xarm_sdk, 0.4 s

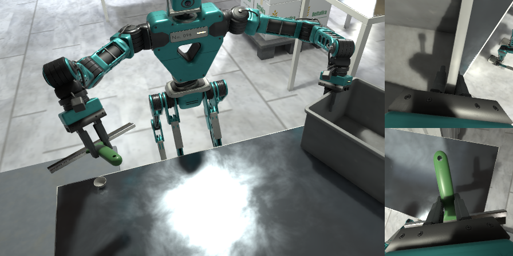R 644 -382 1103, 46 21 -86, 42 -91 0, 28. L 509 403 924, 27 -18 -95, -92 -34 -20, 19. Camera 1256 -281 1671, -72 17 -67, 27 96 -6
right.set_servo_cartesian([643.9, -382.3, 1103.0, 179.9, -30.3, 25.2])
right.set_gripper_position(256)
left.set_servo_cartesian([508.9, 402.5, 923.9, -168.1, -14.8, -72.8])
left.set_gripper_position(174)

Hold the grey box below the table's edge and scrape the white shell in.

right.set_servo_cartesian([642.9, -383.0, 1103.9, 179.9, -30.3, 25.2])
right.set_gripper_position(0)
left.set_servo_cartesian([509.7, 402.0, 966.2, -163.9, -14.4, -74.3])
left.set_gripper_position(13)
